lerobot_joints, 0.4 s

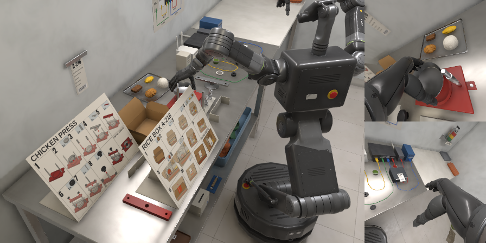R joints 132 16 -76 88 -90 104 -108, 435 -3 392, 0 0 -100, 100 0 0, 96, tips 15 -12 123, 21 106 124, 4 106 125, -13 107 122, -28 104 102. L joints 28 133 -52 132 64 -56 112, 239 568 88, 0 1 -100, -22 -97 -1, 96, tips 15 13 122, 21 -110 123, 4 -106 126, -12 -102 122, -28 -100 104. Torso joints 243. Base. Camera -1136 805 1031, 75 -13 -64, -17 -99 0
{"right_j1.pos": 131.7, "right_j2.pos": 15.8, "right_j3.pos": -76.2, "right_j4.pos": 88.3, "right_j5.pos": -90.5, "right_j6.pos": 103.8, "right_j7.pos": -107.6, "right_grip.pos": 100, "right_thumb_x.pos": 14.9, "right_thumb_y.pos": -12.0, "right_thumb_z.pos": 123.1, "right_index_x.pos": 21.1, "right_index_y.pos": 105.6, "right_index_z.pos": 124.2, "right_middle_x.pos": 3.9, "right_middle_y.pos": 106.3, "right_middle_z.pos": 125.3, "right_ring_x.pos": -12.5, "right_ring_y.pos": 106.7, "right_ring_z.pos": 121.6, "right_little_x.pos": -28.2, "right_little_y.pos": 104.3, "right_little_z.pos": 102.2, "left_j1.pos": 28.4, "left_j2.pos": 133.2, "left_j3.pos": -52.4, "left_j4.pos": 131.7, "left_j5.pos": 64.4, "left_j6.pos": -56.1, "left_j7.pos": 111.8, "left_grip.pos": 100, "left_thumb_x.pos": 14.7, "left_thumb_y.pos": 12.8, "left_thumb_z.pos": 122.4, "left_index_x.pos": 21.1, "left_index_y.pos": -109.9, "left_index_z.pos": 122.5, "left_middle_x.pos": 4.2, "left_middle_y.pos": -105.8, "left_middle_z.pos": 125.5, "left_ring_x.pos": -11.9, "left_ring_y.pos": -101.6, "left_ring_z.pos": 122.1, "left_little_x.pos": -27.6, "left_little_y.pos": -100.3, "left_little_z.pos": 104.5, "t1.pos": 242.6, "forward.pos": 0.0, "left.pos": 0.0, "turn_left.pos": 0.0}

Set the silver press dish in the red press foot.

{"right_j1.pos": 131.7, "right_j2.pos": 15.9, "right_j3.pos": -76.2, "right_j4.pos": 88.4, "right_j5.pos": -90.5, "right_j6.pos": 103.8, "right_j7.pos": -107.5, "right_grip.pos": 100, "right_thumb_x.pos": 14.9, "right_thumb_y.pos": -12.0, "right_thumb_z.pos": 123.1, "right_index_x.pos": 21.1, "right_index_y.pos": 105.6, "right_index_z.pos": 124.3, "right_middle_x.pos": 3.9, "right_middle_y.pos": 106.3, "right_middle_z.pos": 125.3, "right_ring_x.pos": -12.6, "right_ring_y.pos": 106.7, "right_ring_z.pos": 121.6, "right_little_x.pos": -28.2, "right_little_y.pos": 104.3, "right_little_z.pos": 102.2, "left_j1.pos": 29.1, "left_j2.pos": 130.5, "left_j3.pos": -57.8, "left_j4.pos": 134.5, "left_j5.pos": 55.7, "left_j6.pos": -54.6, "left_j7.pos": 116.0, "left_grip.pos": 94, "left_thumb_x.pos": 13.7, "left_thumb_y.pos": -3.5, "left_thumb_z.pos": 125.5, "left_index_x.pos": 20.0, "left_index_y.pos": -94.3, "left_index_z.pos": 127.3, "left_middle_x.pos": 4.0, "left_middle_y.pos": -99.5, "left_middle_z.pos": 126.2, "left_ring_x.pos": -11.5, "left_ring_y.pos": -99.7, "left_ring_z.pos": 122.6, "left_little_x.pos": -27.8, "left_little_y.pos": -101.8, "left_little_z.pos": 104.1, "t1.pos": 242.7, "forward.pos": 0.0, "left.pos": 0.0, "turn_left.pos": 0.0}
